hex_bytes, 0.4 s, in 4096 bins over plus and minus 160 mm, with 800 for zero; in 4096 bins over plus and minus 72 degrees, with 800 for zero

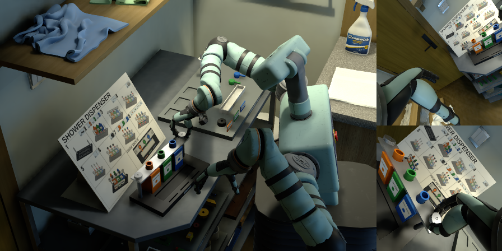R -48 1208 1504, 0 100 0, -96 0 29, 22, tips 12 22 104, 20 56 105, 5 57 105. L 56 1015 1029, 0 100 0, 99 0 -15, 81, tips 13 10 103, 18 -89 104, 3 -90 105. Base. Camera 1329, -1 61 79, 100 2 0

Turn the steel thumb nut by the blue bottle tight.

7FD7FB7FF80280F515A938087DD7FF7FC82180080182780280C7FF7FC800800800000800800800800800800800800800800800800
